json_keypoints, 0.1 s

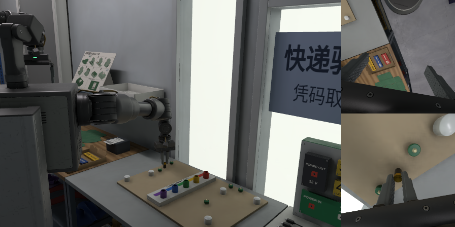R 560 -571 50, 0 0 -100, -10 99 0, 15. L 456 28 540, 0 0 -100, 0 100 0, 110. Base. Camera -973 -303 737, 95 -19 -25, -19 -98 0
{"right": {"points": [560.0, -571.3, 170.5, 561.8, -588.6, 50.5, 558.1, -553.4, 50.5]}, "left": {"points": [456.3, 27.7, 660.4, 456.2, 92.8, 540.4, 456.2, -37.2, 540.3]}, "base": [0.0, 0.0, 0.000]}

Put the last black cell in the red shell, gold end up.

{"right": {"points": [553.7, -576.7, 178.2, 555.1, -591.7, 58.2, 552.0, -561.4, 58.2]}, "left": {"points": [456.2, 27.6, 660.4, 456.1, 92.6, 540.4, 456.2, -37.4, 540.4]}}
